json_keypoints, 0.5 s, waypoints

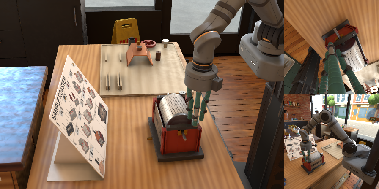R 445 350 171, -1 0 -100, 98 21 -1, 29. Base. Camera 741 1271 877, -10 -83 -54, -99 11 2
{"arm": {"points": [445.5, 350.1, 291.3, 420.8, 344.6, 171.5, 468.9, 354.9, 171.2]}, "base": [0.0, 0.0, 0.000]}

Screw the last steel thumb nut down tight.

{"arm": {"points": [445.2, 351.0, 287.5, 438.2, 326.6, 167.6, 451.3, 374.0, 167.3]}, "base": [0.0, -0.4, 0.000]}
